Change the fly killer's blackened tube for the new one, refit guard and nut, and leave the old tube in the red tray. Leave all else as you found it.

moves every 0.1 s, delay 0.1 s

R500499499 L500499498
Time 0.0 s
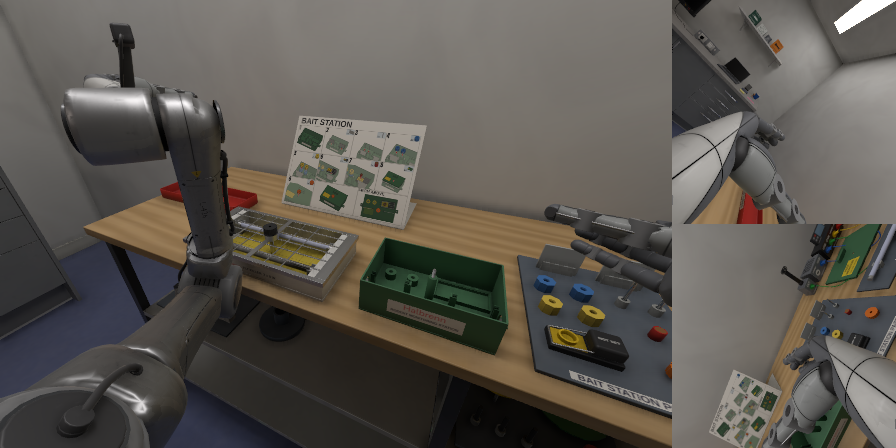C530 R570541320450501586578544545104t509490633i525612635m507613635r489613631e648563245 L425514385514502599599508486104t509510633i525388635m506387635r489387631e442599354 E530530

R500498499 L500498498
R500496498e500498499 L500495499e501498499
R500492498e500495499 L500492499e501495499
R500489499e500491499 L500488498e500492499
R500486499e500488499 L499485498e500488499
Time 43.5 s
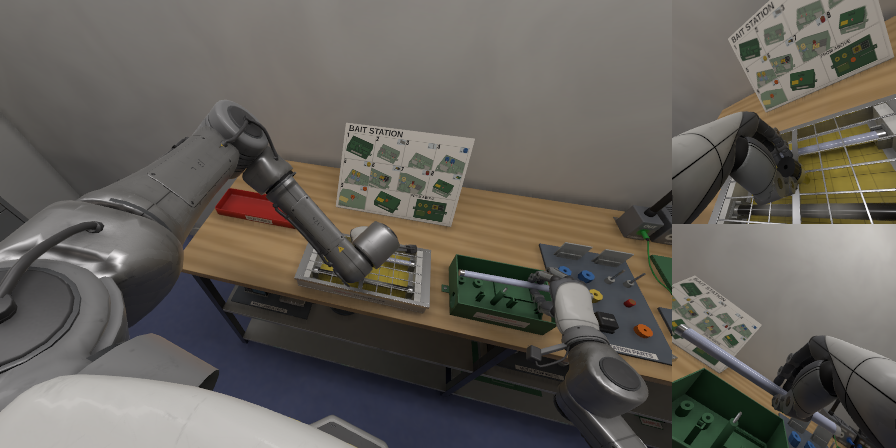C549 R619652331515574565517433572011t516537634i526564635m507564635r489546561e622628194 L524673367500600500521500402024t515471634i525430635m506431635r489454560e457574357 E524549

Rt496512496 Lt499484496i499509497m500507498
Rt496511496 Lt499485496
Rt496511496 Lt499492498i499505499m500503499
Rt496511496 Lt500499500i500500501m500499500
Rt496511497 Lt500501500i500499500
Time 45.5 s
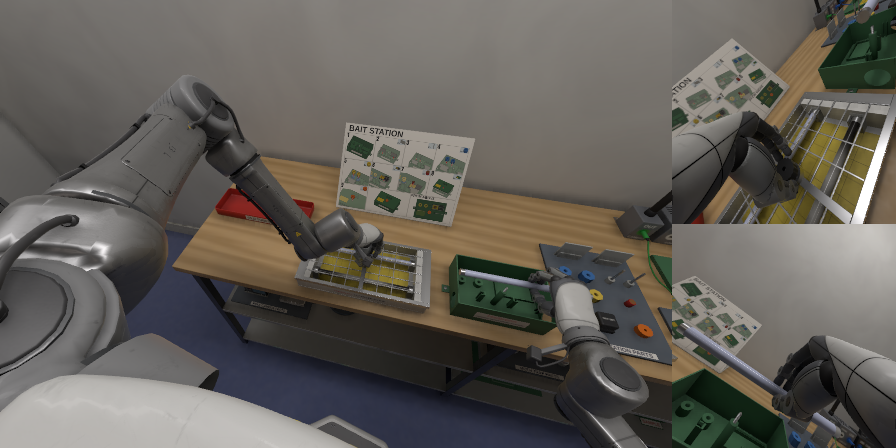C549 R619652331515574565517433572010t516537634i526564635m507564636r489546561e622627194 L525673367500600501424500435036t514475634i526423636m507424635r489456571e443563358 E524549

Rt496511496 L497498499500555499500
Rt496512496 L496499500499554499500
Rt496512497 L496500500499554500500t500499500
Rt496511497 L498499500499554500500
Rt496511496 L499499500499555500500
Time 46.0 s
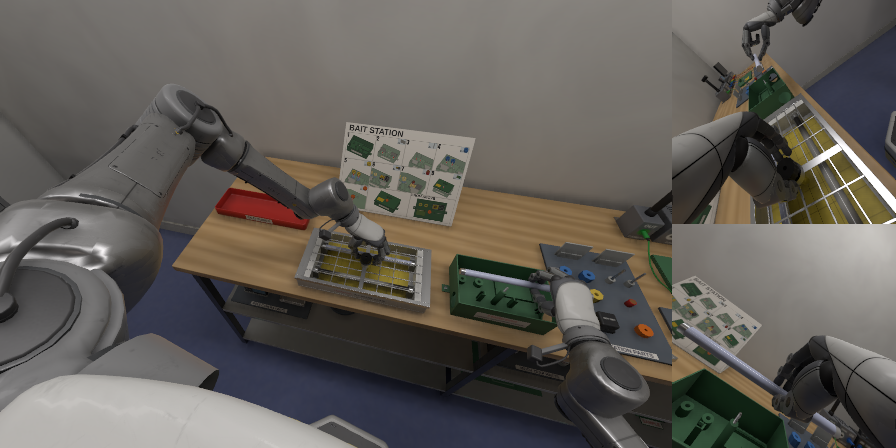C549 R619652331515574565517433572010t516537634i526564635m507564636r489546561e623627194 L525673366500600501404499530036t514476634i526423636m507424635r489457571e438566357 E524549

Rt496512496 L500499499499554500500
Rt496512496 L500499499499554500500
Rt496511496 L499498499499555500500
Rt496511496 L499498499500554500500
Rt496511496 L499499499500554501500
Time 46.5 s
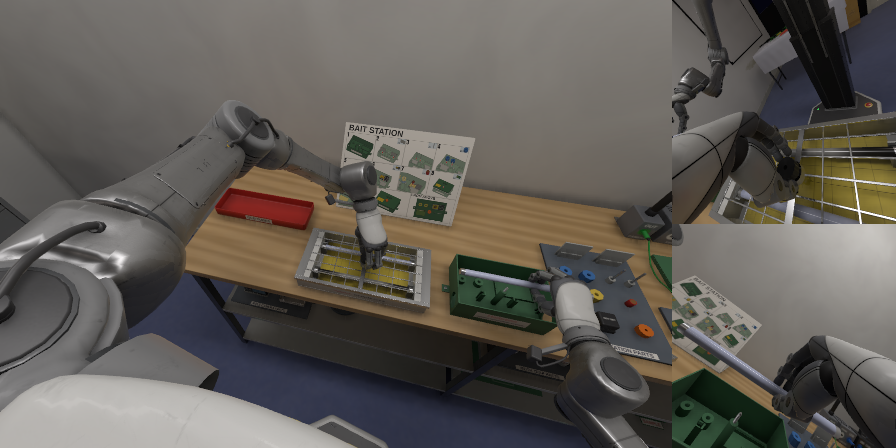C549 R619652331515574565517433572010t516537634i526564635m507564636r489546561e622627194 L524673367501600500474500597036t514475634i526423636m507424635r489457571e459573357 E524549

Rt496511497 L499499499500555501500
Rt496511497 L500499498500555501500
Rt496511497 L500499499501554501500
Rt496512496 L498499499501554501500
Rt496512496i499496499 L498498499501555501500
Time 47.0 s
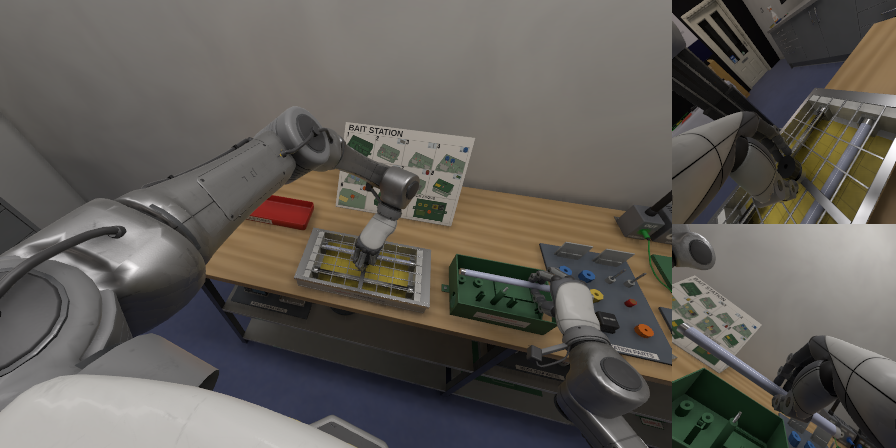C549 R619652331515574565517433572011t516537634i526564635m507564636r489546561e622627194 L524673367501600500567499574036t514475634i526423636m507424635r489457571e483573352 E524549

Rt496512496m500495497 L498498499500554501500
Rt496511496 L499499499500555500500e519481495
Rt496511496i499495498 L498499499500555500500e508484499
Rt496511497 L499499499501543500500
Rt496511497 L499499499501521500500
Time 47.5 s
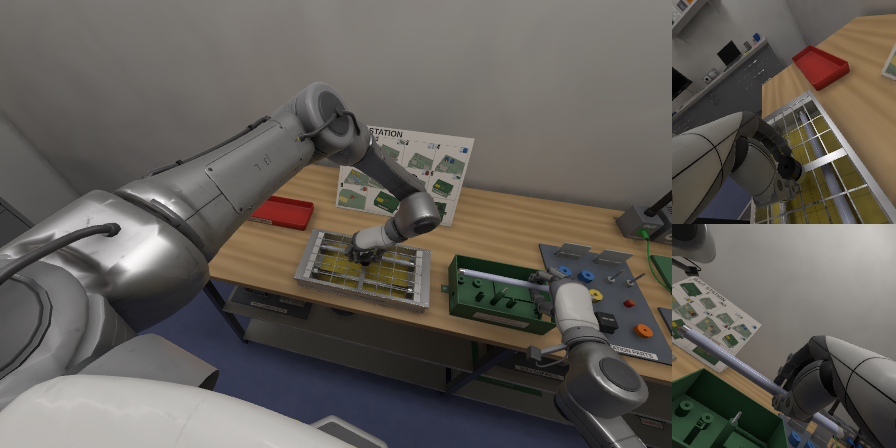C549 R619652331515574565517433572010t516537634i526564635m507564635r489546561e621627194 L524673367500600500599500484036t514475634i526423636m507424635r489457571e492562350 E524549

Rt496511497
Rt496511496
Rt496511496
Rt496511496 Lt500497500i500504500m500504500
Rt496511497 Lt501496500i500506500m500505500
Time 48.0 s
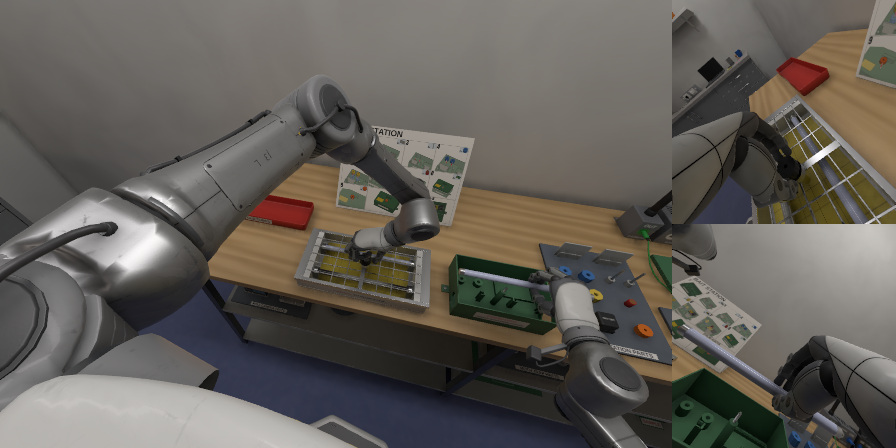C549 R619652331515574565517433572011t516537634i526564635m507564635r489546561e622627194 L524673367500600500597500474036t514475634i526423636m507424635r489457571e493560350 E524549

Rt496511497 Lm500505500
Rt496511497 Lt501497500i500506500m500505500
Rt496512496 Lt500497501i500501500m500505500
Rt496512496 Lt500497499i499503499m500502499
Rt496512496 Lt501491498i499505498m500504498r500499498
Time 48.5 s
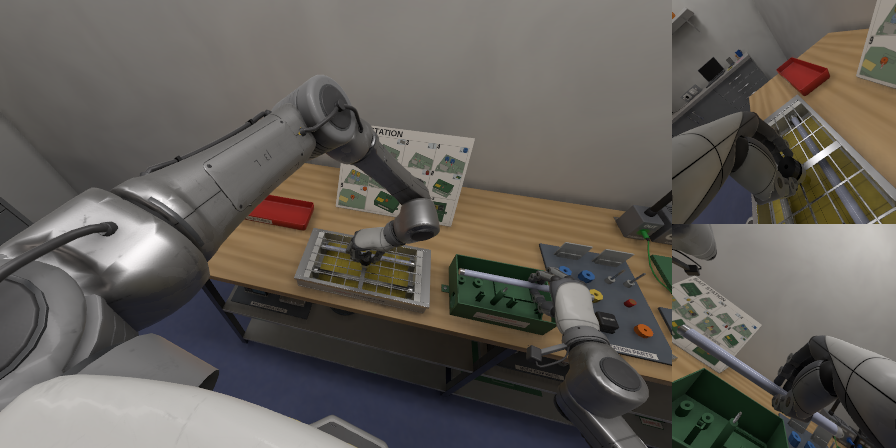C549 R619652331515574565517433572010t516537634i526564635m507564635r489546561e622628194 L524673367500600500597500474027t515472635i526429636m507429636r489457571e493560350 E524549

Rt496511496 Lt501486496i499508498m499506497r500500497
Rt496511496 Lt501489497i499507498m499505498r500500497
Rt496511496 Lt501489497i499508498m500506498r500500497
Rt495511497 L499499500500488500500t500489497m500506498r500500497
Rt495511497 L499499500500467500500t500489498r500500497
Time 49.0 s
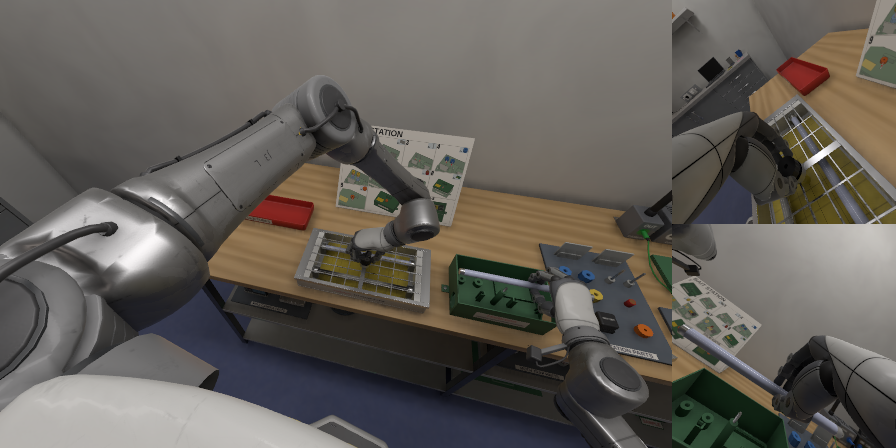C549 R619652331515574565517433572011t516537634i526564635m507564635r489546561e622627194 L524673366500600500597500476025t515470634i526429635m507430635r489456567e493560350 E524549

Rt495511497 L499499500500452500500t500488497r500500497
Rt495512496 L499499500500447500500t501487497i498509498m500507498r500499497
Rt495512496 L498499500500446500500t501485496m500508497r500499497
Rt495511496 L498499500500446500500t501484495i498510497
Rt495511496 L498499499500445499500t501484495r500499498
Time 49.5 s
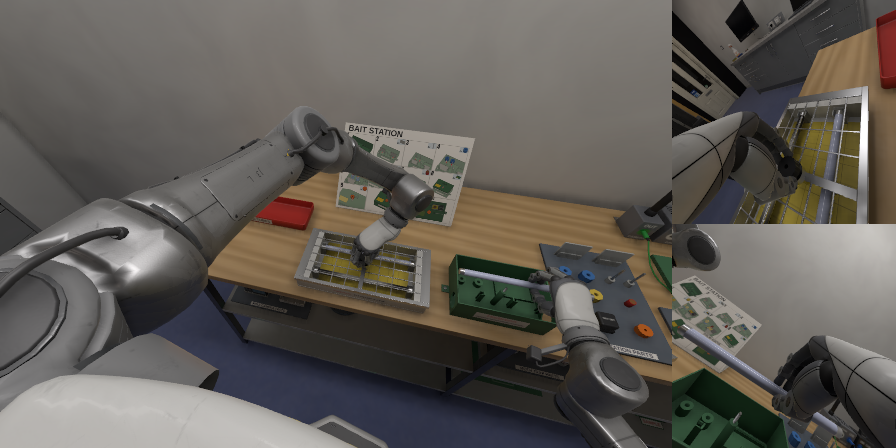C549 R619652331515574565517433572010t516537634i526564635m507564635r489546561e622627194 L524673366499600501579500561024t515470634i526430636m507430635r489456562e487572351 E524549

Rt495511496 L498499499500446499500t501484495
Rt495511496 L498499499500446499500t501484496r500499499
Rt495511496 L498499499500446500500t501484496i499509498r499498499
Rt495511497 L498499499500445500500t501483496e450501507
Rt495511497 L498498499500446499500t501483496
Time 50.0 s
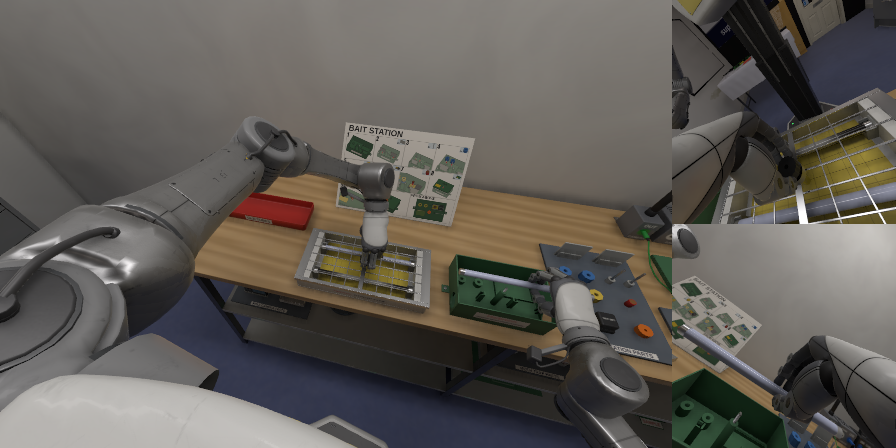C549 R619652331515574565517433572011t516537634i526564635m507564635r489546561e622627194 L525673366499600501490499600024t515471634i526430635m507431635r489454560e467579355 E524549

Rt495511497 L498498499500446499500t501483496m499506498
Rt495512496 L498499499500446499500t501483495
Rt495512496 L498499498500445499500t501483495
Rt495512496m499495498 L498499498500445499500t501483495m500506498
Rt495511496 L499499497500446499500t501483496
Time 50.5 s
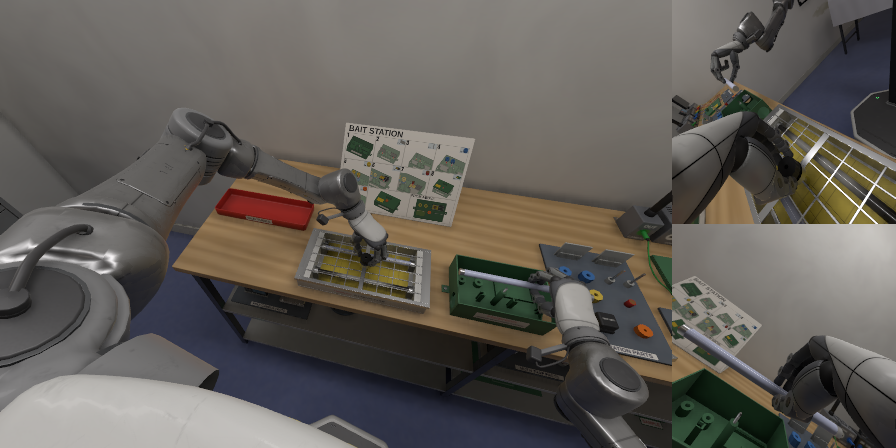C549 R619652331515574565517433572010t516537634i526564635m507564635r489546561e622628194 L525673367498600500411499545024t515471634i526430636m506431635r488453560e440575356 E524549

Rt495511496 L500499496501446499500t500483495
Rt495511496 L501499496500446499500t500483496e527457510
Rt495511497 L502498496500446499500t500483495e541462509
Rt495511497e499500502 L501498497501445500500t501482495i499507498e531485504
Rt495511497 L500499497501445501500t501481495i499506498m500504498e514513500
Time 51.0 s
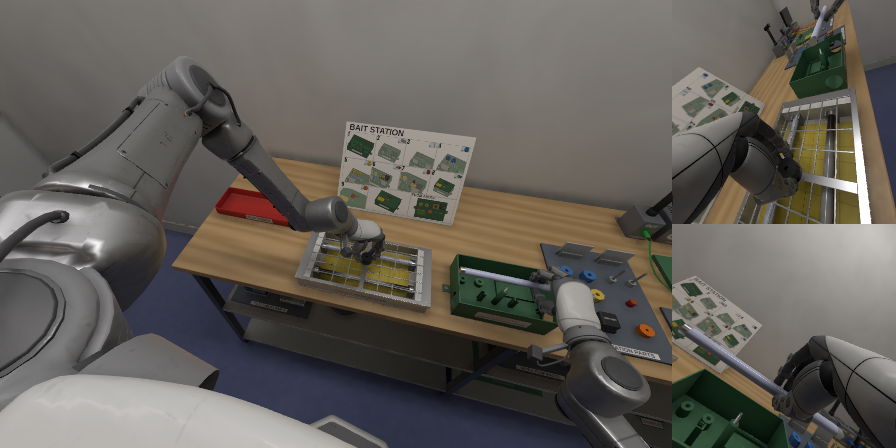C549 R619651331515574565517433572011t516537634i526564635m506564635r489546561e623627194 L525671367501600499414501449024t515473634i526432635m506432635r488453560e444557359 E524549

Rt495512496 L499499497501446502500t501481495e510529498
Rt495512496 L499499497501446502500t501480495
Rt495512496 L500499497501446502500t501481495e532525497
Rt495511496 L501499497501446501500t500482495e537522496
Rt495511496 L501499497501458501500t500482495i498508498
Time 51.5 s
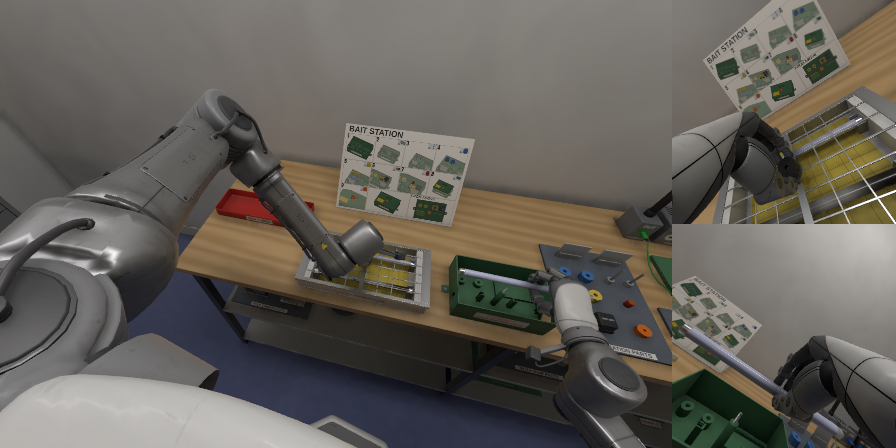C549 R619653331515574565517433572010t516537634i526564635m506564635r489546561e622628194 L524673367501600499498499400024t515471634i526431635m506431635r488453560e452569358 E524549

Rt495511497 L501499497501480501500t500482495
Rt495511497 L501499498500495501500t500483495m500506498
Rt495511497 Lt500483495i499509497
Rt495512496 Lt500483495
Rt495512496 Lt500492498i499505499m500503499
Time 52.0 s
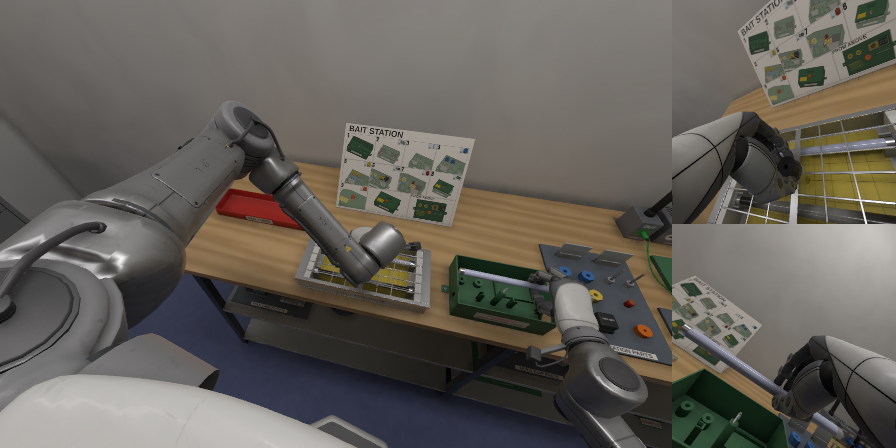C549 R619652331515574565517433572011t516537634i526564635m506564635r489546561e622628194 L524673367500600500526500403024t515470634i526430635m506430635r488453560e459573357 E524549

Rt495512496 Lt500501500i499500500m500501500
Rt495511496 Li500499500m500499500
Rt495511496 Li500499500
Rt495511496 Lt500501500i500499500m500499500
Rt495511497 Li500499500m500499500
Rt495511497 Lt499504500i500496500m500496500
Rt495512497 Lm500496500
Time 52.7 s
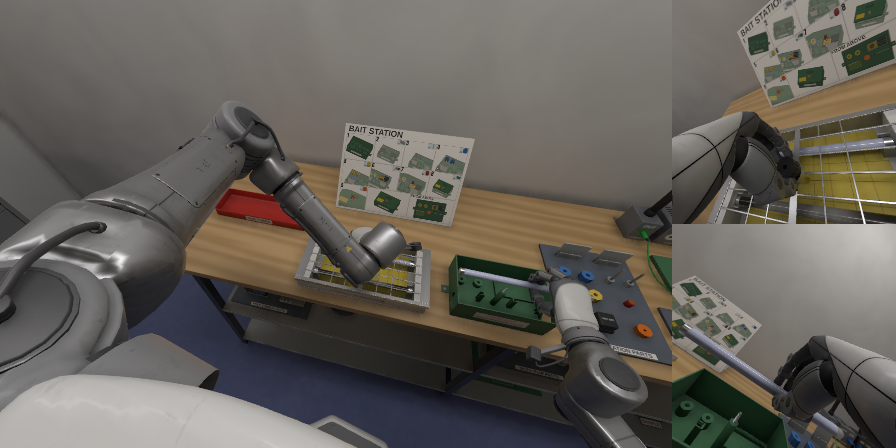C549 R619652331515574565517433572011t516537634i526564635m506564635r489546561e622628194 L524673367500600500526500403029t515473634i525427636m506428635r488453560e459573357 E524549

Rt495512496 Lt500502500m500496499
Rt495512496 Li500498500m500499500r500502504
Rt495512496m500495499 L499500500500512500500r500501505
Rt495511496 L499500500500533500500r501501506e482485504
Rt495511496 L498499500500549499500r501501506
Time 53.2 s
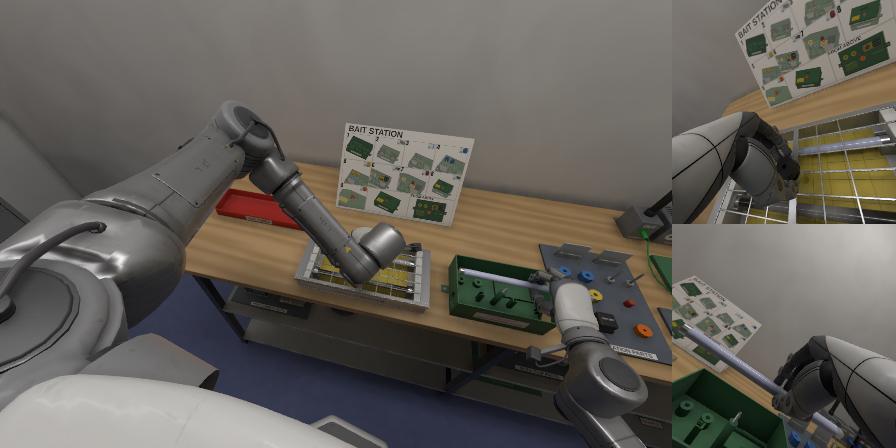C549 R619652331515574565517433572010t516537634i526564635m506564635r489546561e621628194 L524673367500600500519500402036t514476634i526423636m506424635r488454563e458573357 E524549

Rt495511496m500495498 L498498499500554499500i500501500r500501505e467479503
Rt495511496 L498498499500555499500r500502504e469482501
Rt495511496 L499498499500555498500r500501503e472484500
Rt495511497 L498499499499555498500
Rt495511497 L498499499499555499500
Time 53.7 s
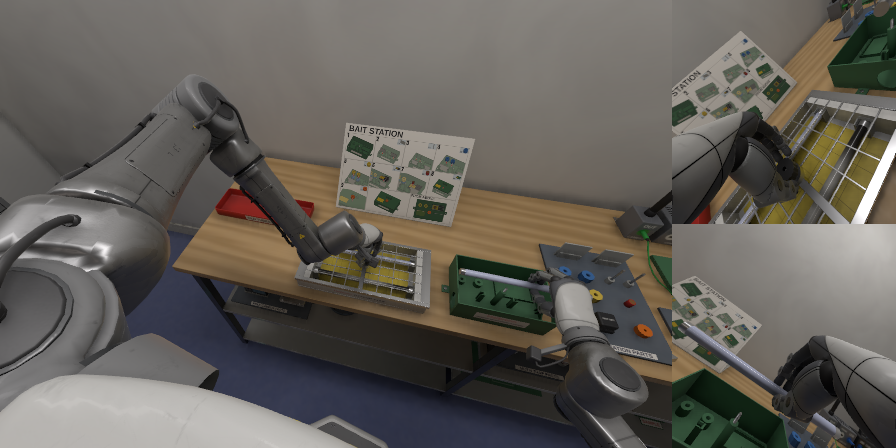C549 R619652331515574565517433572011t516537634i526564635m507564636r489546561e622628194 L525672367500600501431501427035t514475634i526424636m506424635r489456570e444562359 E524549

Rt495511497 L497498499499555499500
Rt495512496 L496499500499554499500
Rt495512496 L497499501499554499500t500499500
Rt495512496 L498499500499555500500
Rt495511496 L499498499500554500500
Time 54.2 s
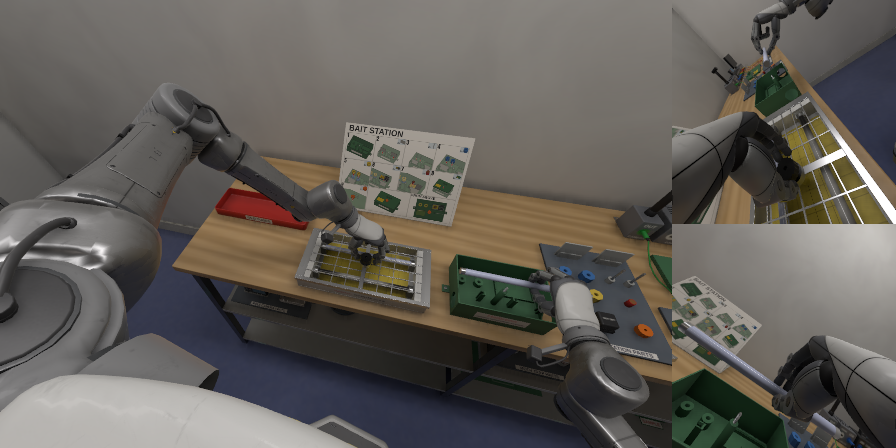C549 R619652331515574565517433572010t516537634i526564635m507564636r489546561e623627194 L525673367500600501402500520035t514476634i526424636m506424635r489456571e437567357 E524549

Rt495511496 L500499499500554499500
Rt495511496 L500499499499554500500
Rt495511496 L499498499499555501500
Rt495511496 L499498499500555501500
Rt495511496 L500498499500554500500
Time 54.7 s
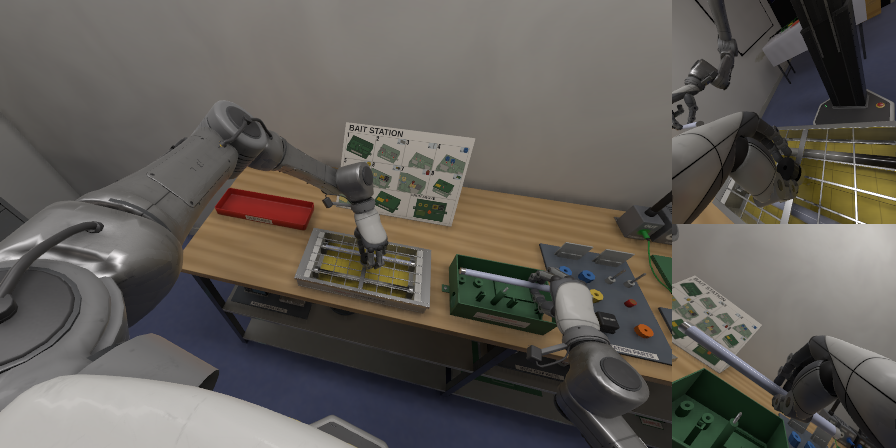C549 R619652331515574565517433572010t516537634i526564635m507564636r489546561e622627194 L524673366501600500464500593035t514475634i526424636m506424635r489456571e458573357 E524549

Rt495511497 L500499499500554501500
Rt495511497 L499499499500554501500
Rt495511497 L499498499501554501500e545492488
Rt495511496m500495497 L499498499501555501500
Rt495511496 L499498499501555501500
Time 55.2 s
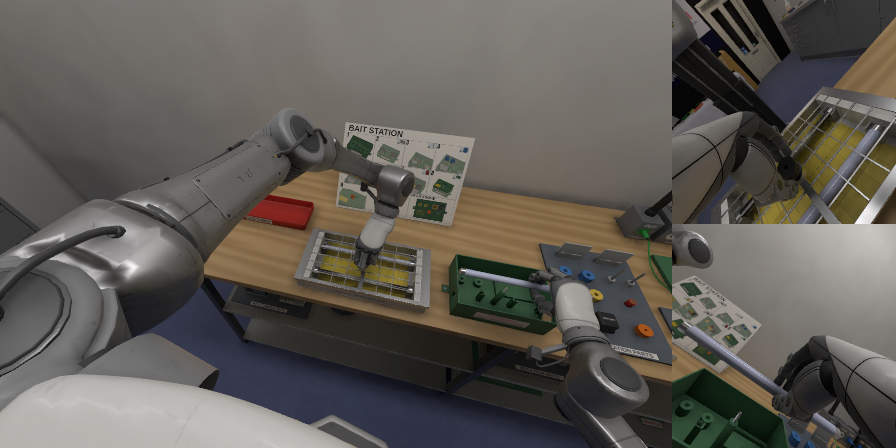C549 R619652331515574565517433572011t516537634i526564635m507564636r489546561e622628194 L524673366501600500559499581035t514475634i526424636m506424635r489456571e482573352 E524549

Rt495511496 L498499499500554501500e521485494
Rt495511496 L498498500500555500500
Rt495511496 L498499500501554500500
Rt495511497 L499498499501543501500e508484498
Rt495511497 L500498499500521501500
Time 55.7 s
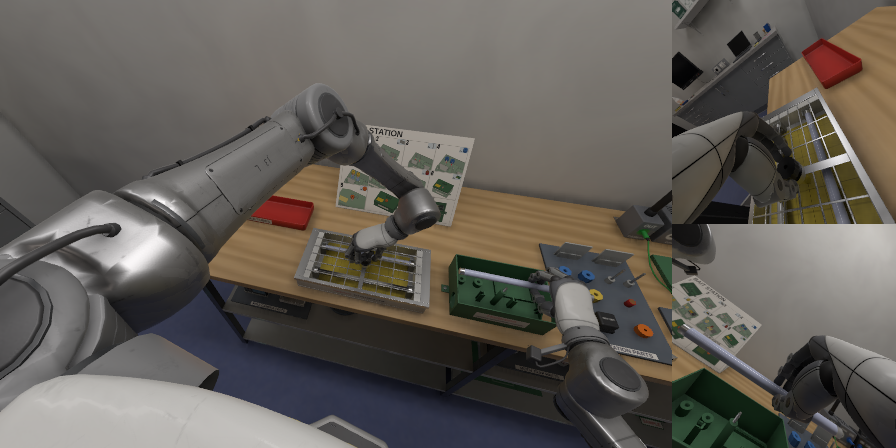C549 R619652331515574565517433572011t516537634i526564635m507564635r489546561e622628194 L524673367501600500600499493035t514475634i526424636m506424635r489456571e493561350 E524549

Rt495511497 L499499500500506500500
Rt495511496
Rt495511496
Rt495511496 Lt500497500i500505500m500503500
Rt495511496 Lt501496500i500506500m500505500
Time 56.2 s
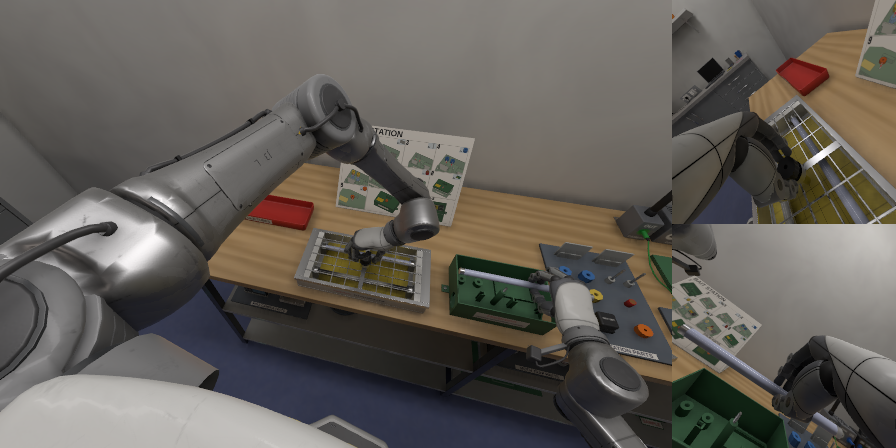C549 R619652331515574565517433572011t516537634i526564635m507564635r489546561e622628194 L524673367500600500597500474035t514475634i526424636m506424635r489456571e493560350 E524549

Rt495511497 Lt501496500i500506500
Rt495511497 Lt501496500i500506499m500505500
Rt495511497 Lt500501500i500501499m500505500
Rt495511496 Lt500499500i500503499m501500500
Rt495511496 Lt501493499i499505499m500502499r500500499
